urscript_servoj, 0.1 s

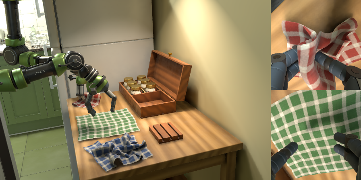R joints -12 -17 116 -17 -57 -156, 434 -178 78, 8 -1 -100, -99 14 -8, 63, tips 0 -41 145, 12 39 147, -12 39 147. L joints -32 -16 108 -40 -90 -94, 356 131 28, 0 0 -100, 57 82 0, 0, tips 0 6 140, 12 -10 144, -12 -9 144. Torso joints 705. Base. Camera 423 -1239 522, 14 93 -33, 98 -17 -7
servoj([-0.2048, -0.2962, 2.0275, -0.2890, -0.9998, -2.7299]) # right
rq_move(128) # right
set_thumb([0.000, -0.041, 0.145]) # right
set_index([0.012, 0.039, 0.147]) # right
set_middle([-0.012, 0.039, 0.147]) # right
servoj([-0.5632, -0.2768, 1.8844, -0.7005, -1.5688, -1.6323]) # left
rq_move(255) # left
set_thumb([0.000, 0.006, 0.140]) # left
set_index([0.012, -0.010, 0.144]) # left
set_middle([-0.012, -0.009, 0.144]) # left
set_torso([0.705])
set_base([0.000, 0.000, 0.0000])

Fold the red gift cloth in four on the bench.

rq_move(127) # right
set_thumb([0.000, -0.040, 0.145]) # right
servoj([-0.5865, -0.3129, 1.9119, -0.6886, -1.4769, -1.7184]) # left
set_thumb([0.000, -0.012, 0.130]) # left
set_index([0.012, 0.007, 0.136]) # left
set_middle([-0.012, 0.007, 0.136]) # left
